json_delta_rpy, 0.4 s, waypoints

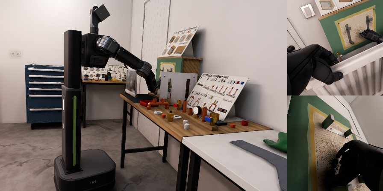R 705 -138 951, 96 -25 9, 14 75 64, 19, tips 14 17 90, 14 61 91, 5 36 62, -8 34 55, -18 33 50. L 475 199 1039, 13 -45 -89, -95 20 -24, 17, tips 13 -24 104, 18 -54 105, 4 -53 104, -10 -53 102, -23 -54 92. Base. Camera -430 -1477 1078, 54 83 -16, 84 -54 7

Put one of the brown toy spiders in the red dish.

{"right": {"position": {"x": 1.0, "y": -0.8, "z": 0.7}, "rotation": {"roll": 0.0, "pitch": -0.1, "yaw": -0.1}, "grip": 0.14, "thumb": {"thumb_x": 0.0, "thumb_y": 4.9, "thumb_z": 1.0}, "index": {"index_x": 1.0, "index_y": -6.5, "index_z": 0.4}, "middle": {"middle_x": -0.1, "middle_y": 0.4, "middle_z": 0.2}, "ring": {"ring_x": 0.0, "ring_y": 0.0, "ring_z": 0.1}, "little": {"little_x": 0.1, "little_y": 0.0, "little_z": 0.1}}, "left": {"position": {"x": -0.4, "y": 0.3, "z": 3.0}, "rotation": {"roll": 0.1, "pitch": -0.2, "yaw": 0.2}, "grip": 0.03, "thumb": {"thumb_x": 3.0, "thumb_y": -26.0, "thumb_z": -10.1}, "index": {"index_x": -0.5, "index_y": 10.8, "index_z": -3.9}, "middle": {"middle_x": -0.5, "middle_y": 6.9, "middle_z": -2.9}, "ring": {"ring_x": 0.5, "ring_y": 4.9, "ring_z": -1.8}, "little": {"little_x": 0.1, "little_y": 2.2, "little_z": -0.7}}, "base": {"forward": 0.1, "left": 0.0, "turn_left": 0.0}}
